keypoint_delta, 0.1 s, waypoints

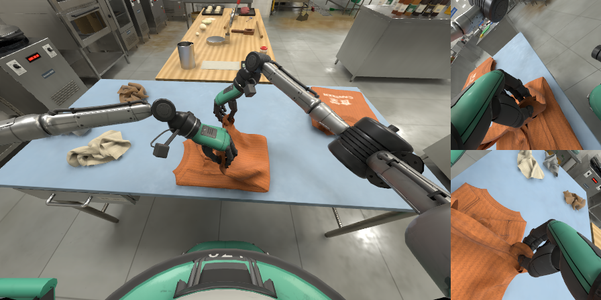R 6 391 450, 9 100 -2, -99 9 14, 7, tips 16 40 123, 21 62 125, 4 61 124, -13 57 121, -28 59 109. L -9 392 255, 16 99 -2, -98 17 9, 6, tips 15 -39 123, 21 -60 125, 4 -61 125, -13 -57 122, -28 -58 109. Base. Head 0 48. Camera 1336, 0 79 61, 100 0 0

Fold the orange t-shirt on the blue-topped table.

R479522501492501504505500502t501516493i500488496m500495498r500500500l500500500 L476523501509498500497499501t503483493i499511496m500505498r500501499l500499500 B500500500 E497498
